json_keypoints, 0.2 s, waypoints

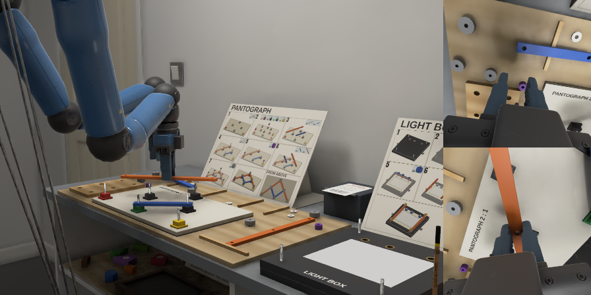R 441 -6 922, 0 0 -100, -82 -58 0, 17. L 555 217 933, 0 0 -100, -1 -100 0, 28. Base. Camera -429 -1256 1248, 64 75 -16, 76 -65 -1
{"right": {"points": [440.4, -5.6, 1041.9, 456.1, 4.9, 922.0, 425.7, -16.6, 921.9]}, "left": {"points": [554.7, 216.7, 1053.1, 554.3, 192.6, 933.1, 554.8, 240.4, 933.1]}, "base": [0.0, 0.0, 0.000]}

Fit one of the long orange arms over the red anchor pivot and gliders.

{"right": {"points": [410.1, 20.4, 1041.9, 417.9, 27.1, 922.0, 403.3, 13.3, 921.9]}, "left": {"points": [554.6, 216.5, 1053.1, 554.2, 192.8, 933.1, 554.6, 240.5, 933.1]}, "base": [0.6, -0.1, -0.001]}
